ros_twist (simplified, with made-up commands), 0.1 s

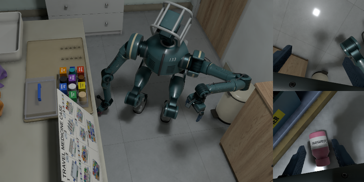R 144 -456 48, -7 -50 -86, -99 14 -1, 56. L 381 268 708, 0 0 -100, -72 -69 0, 110. Base. Camera 1398 115 2008, -62 -13 -77, -30 95 9

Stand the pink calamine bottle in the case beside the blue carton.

right_twist: {linear: {x: 0.004, y: 0.004, z: -0.060}, angular: {x: 0.00, y: 0.00, z: 0.00}}
right_gripper: {position: 0.056}
left_twist: {linear: {x: 0.000, y: 0.000, z: 0.000}, angular: {x: 0.00, y: 0.00, z: 0.00}}
left_gripper: {position: 0.110}
cmd_vel: {linear: {x: 0.000, y: 0.000}, angular: {z: 0.00}}
